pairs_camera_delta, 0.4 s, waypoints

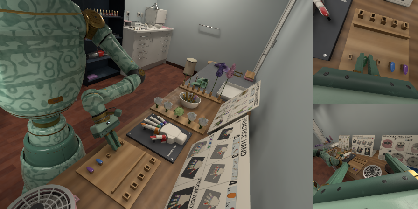R -435 17 227, 92 24 31, 15 51 -85, 110. L -171 172 685, 38 90 23, -47 40 -78, 13. Base. Camera 572, 18 -83 -53

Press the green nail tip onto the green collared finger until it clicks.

R: position x=+0 y=+0 z=+0 | L: position x=+16 y=-37 z=-11 grip=-13 | base forward=+0 left=+0 turn_left=+0.0
